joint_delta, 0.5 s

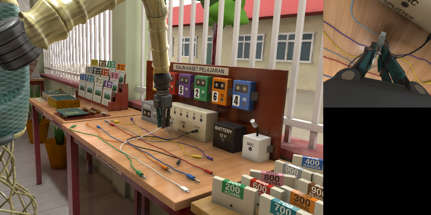R joints 125 14 14 100 -44 -27 41, 781 -219 76, 10 0 -100, -10 -99 -1, 15. Torso joints 690. Base. Camera -325 -1123 425, 76 63 -18, 64 -76 3

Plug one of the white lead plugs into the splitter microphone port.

R461502500419531471526485
